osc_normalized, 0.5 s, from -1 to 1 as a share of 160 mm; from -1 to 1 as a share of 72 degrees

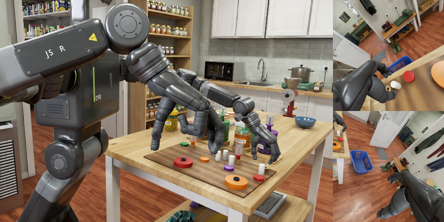R 416 -364 315, 0 0 -100, 97 26 0, 91, tips 15 -6 124, 24 100 125, 6 100 125, -10 41 66, -21 39 60. L 628 254 74, -1 0 -100, -93 35 1, 44, tips 15 -17 125, 24 -76 126, 7 -76 125, -10 -40 66, -21 -39 59. Base. Camera 497 -830 480, -24 95 -21, 97 25 3

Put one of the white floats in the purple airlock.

[0.000, 0.000, 0.000, 0.000, 0.000, 0.000, -0.90, 0.000, 0.000, 0.000, 0.000, 0.000, 0.000, 0.000, 0.000, 0.000, 0.000, 0.000, 0.000, 0.000, 0.000, 0.000, 0.005, 0.001, -0.115, 0.000, 0.000, 0.000, 0.26, 0.001, -0.010, 0.000, 0.000, 0.014, 0.000, 0.000, 0.018, 0.000, 0.000, 0.000, 0.009, 0.003, 0.007, 0.003, 0.000, 0.000, 0.000]
